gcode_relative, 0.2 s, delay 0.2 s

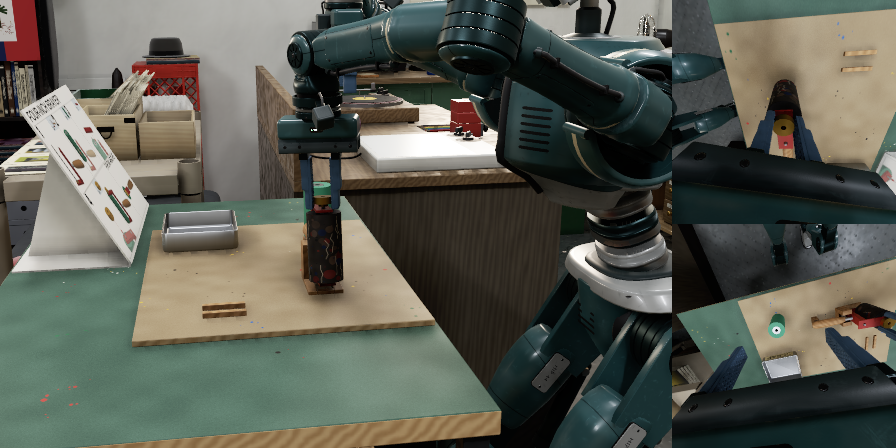R 382 -168 291, 0 0 -100, 0 100 0, 110. L 454 81 148, -4 -2 -100, 96 -27 -3, 26. Base. Camera 606 1238 427, -14 -96 -26, -99 15 -1

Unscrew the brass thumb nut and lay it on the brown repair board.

T2 G91 G1 X-0.3 Y-3.0 Z-1.1 A-0.7 B0.1 C0.0 S16.3
